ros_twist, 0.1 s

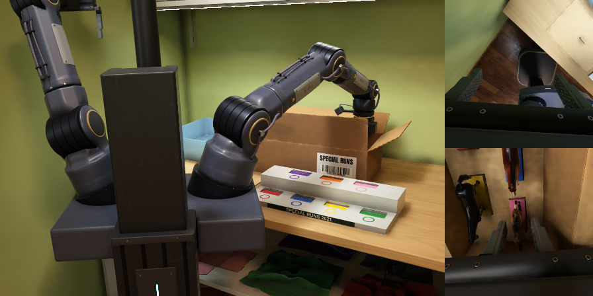R 465 -650 62, 0 0 -100, 83 -56 0, 36. L 457 264 505, 0 0 -100, 0 -100 0, 110. Base. Camera -997 -123 565, 95 -3 -30, -4 -100 -4

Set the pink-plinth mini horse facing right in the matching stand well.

right_twist: {linear: {x: 0.000, y: 0.000, z: 0.000}, angular: {x: 0.00, y: 0.00, z: 0.00}}
right_gripper: {position: 0.013}
left_twist: {linear: {x: 0.000, y: 0.000, z: 0.000}, angular: {x: 0.00, y: 0.00, z: 0.00}}
left_gripper: {position: 0.110}
cmd_vel: {linear: {x: 0.000, y: 0.000}, angular: {z: 0.00}}
